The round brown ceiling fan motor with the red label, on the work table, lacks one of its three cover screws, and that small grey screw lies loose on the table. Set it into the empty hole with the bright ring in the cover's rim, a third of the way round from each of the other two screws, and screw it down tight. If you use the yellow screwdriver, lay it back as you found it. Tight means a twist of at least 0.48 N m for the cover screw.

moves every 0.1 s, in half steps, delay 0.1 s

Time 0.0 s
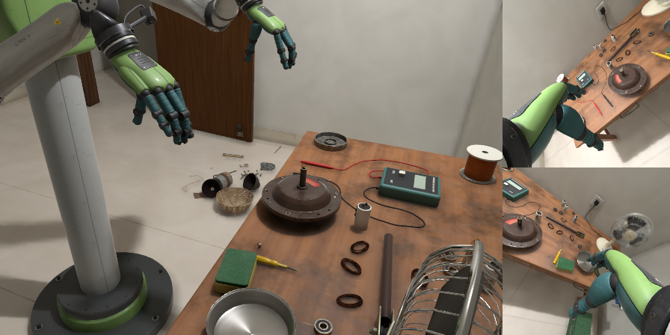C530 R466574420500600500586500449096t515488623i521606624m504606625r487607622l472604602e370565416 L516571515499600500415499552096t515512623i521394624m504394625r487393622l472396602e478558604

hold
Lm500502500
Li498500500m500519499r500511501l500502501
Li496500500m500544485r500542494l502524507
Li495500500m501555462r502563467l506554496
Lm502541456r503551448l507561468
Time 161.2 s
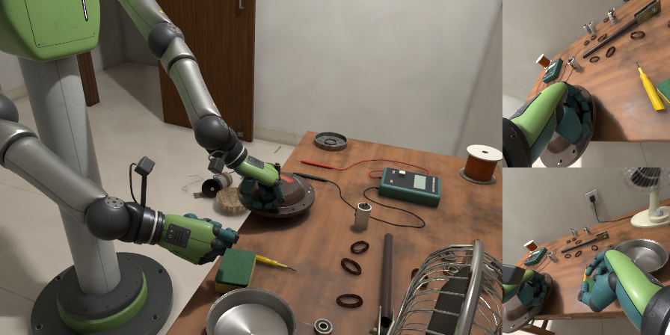C530 R495623407554550568579497439005t518533607i518561608m506544574r490540566l478539559e382575431 L514638444508600500400508504000t518465606i521446609m506456572r490460563l479461557e451559518

L502500499500542500500t502489494m500500497e557518567
L500500500500550500500m501500497r500500497e554510563
L502500499500562500500m501500497r500500497l500500498
L500502500500572500500
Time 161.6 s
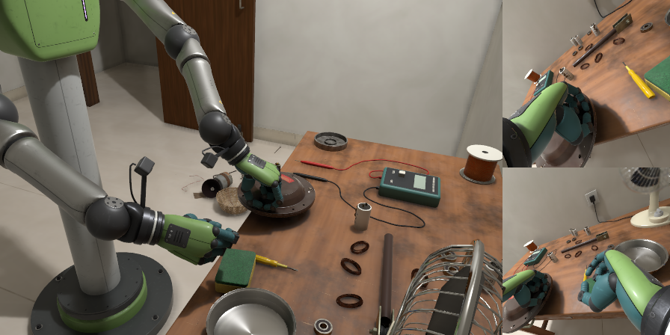C530 R495623407554550568579497439005t518533607i518561608m506544574r490540566l478539559e382575431 L514638444508600497405509531000t517465607i521446609m506456568r491460560l480461555e461563530

L500502500500574500500m500500497r499499498l500499498
L500502500501568502500t501491495i500510493
L500500500500546500500t501496498i500504498m499500500r500499500l501500500
L498500501500516500500t500501500i499500500m500500502r501501501l500501501
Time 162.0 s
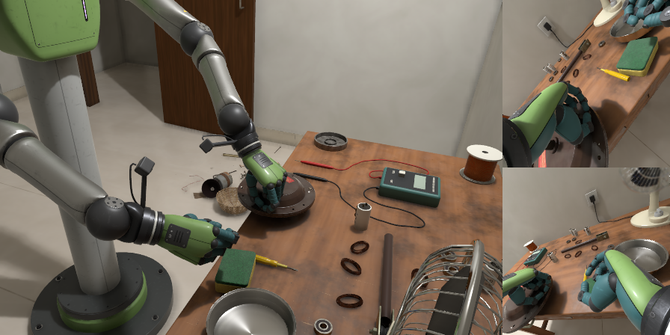C530 R495623407554550568579497439005t518533607i518561608m506544574r490540566l478539559e382575431 L514638444505600494434508575000t518465607i521446609m507456564r490459558l479460552e469562541

L499502502500478500500t499502500i498499500
L501502504500448500500t499503500i500498499e487506483
L499502502498432501500t499504500i500497499e475504466
L500500500500426500500t500503500i500496499m500500503r499500503l500500502
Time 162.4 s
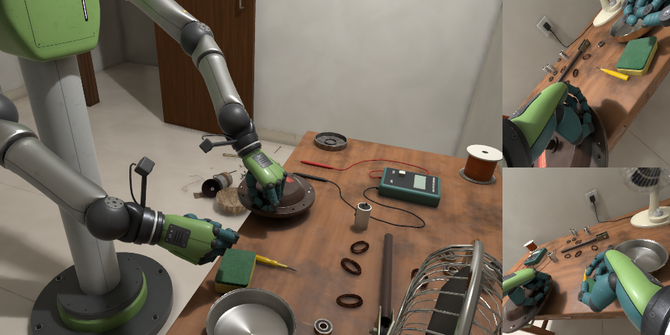C530 R495623407554550568579497439005t518533607i518561608m506544574r490540566l478539559e382575431 L514638444506600495422508562001t518467606i521444609m507456566r491460559l479461553e467563538

L498500499500430500500t500495500i498501499m499500508r499499507l500500506
L498500501500436500500t500495500i498501499l500500506
L499500502502444499500i498501500
L498498501502464499500t500501500i500501500m500500501
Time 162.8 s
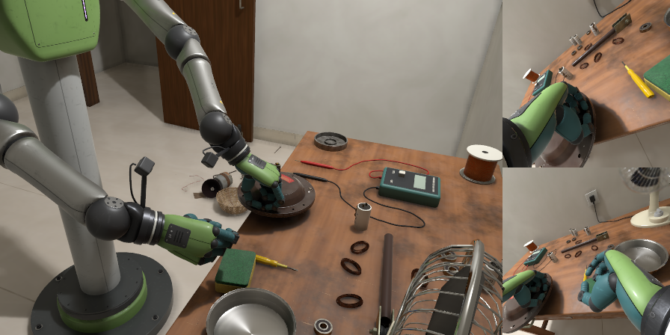C530 R495623407554550568579497439005t518533607i518561608m506544574r490540566l478539559e382575431 L514639444508600498403508521000t517465607i519444608m506457573r490460565l479461558e459562527

Lt501498498i501503498
L501500502502494499500t501497498i501505498m500500497r500500498l501499498
L500500500502500499500t501495498i501505498r500500497l501500497
L501500498499518498500t500495498m500500497
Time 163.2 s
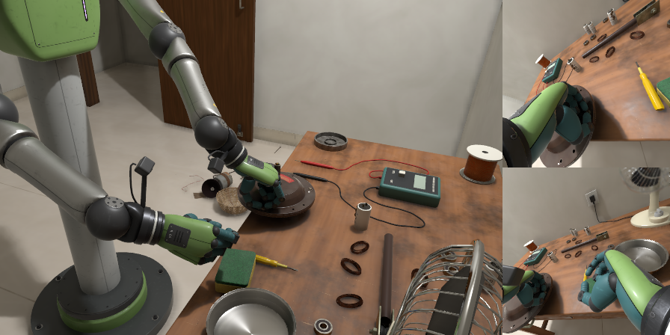C530 R495623407554550568579497439005t518533607i518561608m506544574r490540566l478539559e382575431 L514638445508600500400508504000t518465606i519445607m506457573r490459565l479461559e451559518

L502502499500536500500m500500497r500500497l500500498
L505500503500546500500t501495498i500502499l500499498
L505500503500558500500t501494497i500503499m500500497r500499498e556510571
L505500503500570500500i500503499m500499498r500499498l500499498e553502568
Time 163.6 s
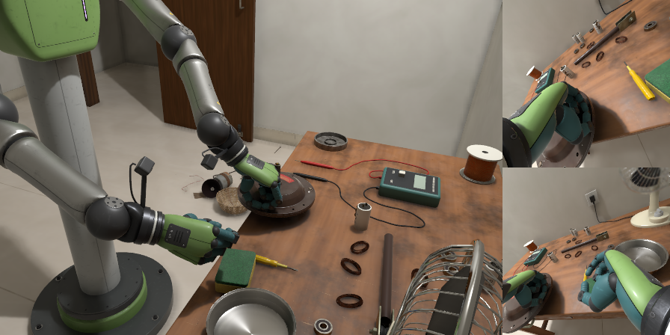C530 R495623407554550568579497439005t518533607i518561608m506544574r490540566l478539559e382575431 L514638444508600498404508527000t518463606i520449606m506457569r490459562l479460556e459563528

L506500500500574500500t500493497i500503499m500499498e544496558
L504500499500574500500t500492497i500504499r500499498
L504500499498558501500t500493497i500502499r500500499
L506500500498530501500t500499499i499496501m500500502r500500502l500500502
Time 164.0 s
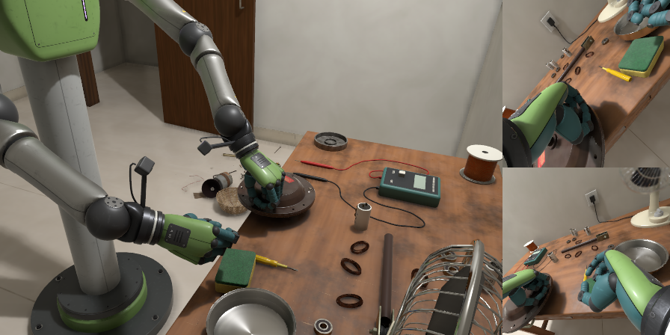C530 R495623407554550568579497439005t518533607i518561608m506544574r490540566l478539559e382575431 L514638444506600494434508575000t518463606i520451606m506456566r490458559l479459554e469562541

L504500501500494500500t500504501i498488502l501502503
L502500501500460500500t499506500i498487502m500502505r500503504l500502504
L500502500498438501500t499506500m500502505r500502504l500501504
L498500499498428501500
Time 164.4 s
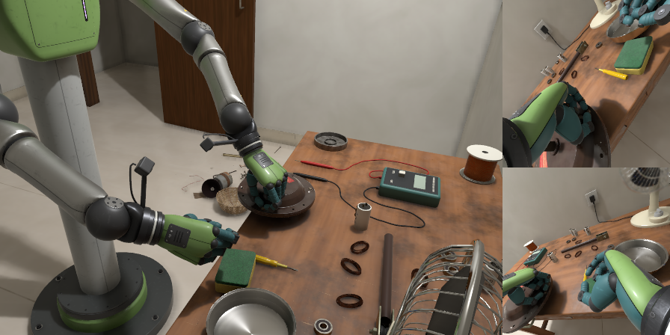C530 R495623407554550568579497439005t518533607i518561608m506544574r490540566l478539559e382575431 L514638444506600495429508570002t518466606i518441607m506456569r490459562l479461557e469563540

L498500501500426500500m500500502e459494437
L498500501502434499500m500499501r500499501
L500500500502442499500m500499501r500499501
L498500501500456500500m500499501
